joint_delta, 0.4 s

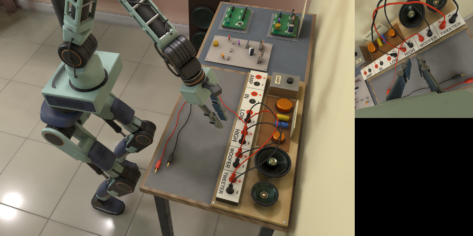R joints 2 17 -24 106 29 39 -24, 560 -161 980, 42 3 -91, -30 -94 -17, 21. Torso joints 276. Base. Camera 630 -831 1801, -19 61 -77, 97 24 -5

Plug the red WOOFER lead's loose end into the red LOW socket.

R448518479422460681716500
